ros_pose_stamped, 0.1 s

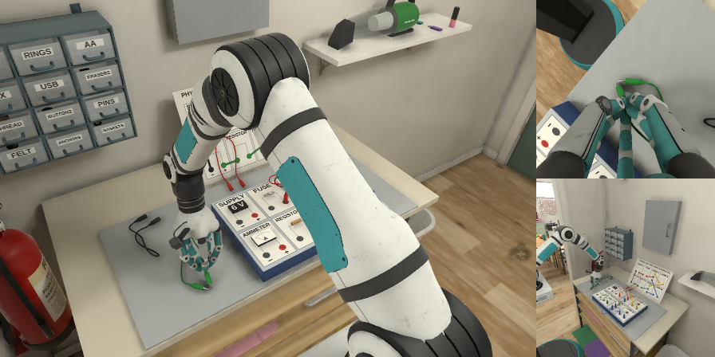R 553 68 60, -29 4 -95, 94 -14 -30, 4, tips 0 -10 148, 12 -4 148, 5 6 146, -7 10 148, -10 -2 146. Base. Camera -35 255 811, 66 -41 -63, -52 -85 1
pose: {position: {x: 0.5525, y: 0.0680, z: 0.0601}, orientation: {x: -0.749, y: -0.645, z: 0.098, w: 0.114}}
gripper: {position: 0.0038}
thumb: {thumb_x: 0.0000, thumb_y: -0.0096, thumb_z: 0.1475}
index: {index_x: 0.0119, index_y: -0.0037, index_z: 0.1478}
middle: {middle_x: 0.0051, middle_y: 0.0065, middle_z: 0.1462}
ring: {ring_x: -0.0069, ring_y: 0.0097, ring_z: 0.1481}
little: {little_x: -0.0099, little_y: -0.0017, little_z: 0.1463}
base: {forward: 0.0000, left: 0.0000, turn_left: 0.000}

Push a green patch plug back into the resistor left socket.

pose: {position: {x: 0.5523, y: 0.0680, z: 0.0601}, orientation: {x: -0.749, y: -0.645, z: 0.098, w: 0.114}}
gripper: {position: 0.0000}
thumb: {thumb_x: 0.0000, thumb_y: -0.0059, thumb_z: 0.1457}
index: {index_x: 0.0060, index_y: -0.0017, index_z: 0.1455}
middle: {middle_x: 0.0032, middle_y: 0.0054, middle_z: 0.1452}
ring: {ring_x: -0.0037, ring_y: 0.0048, ring_z: 0.1452}
little: {little_x: -0.0054, little_y: -0.0022, little_z: 0.1453}
base: {forward: -0.0001, left: 0.0000, turn_left: 0.000}
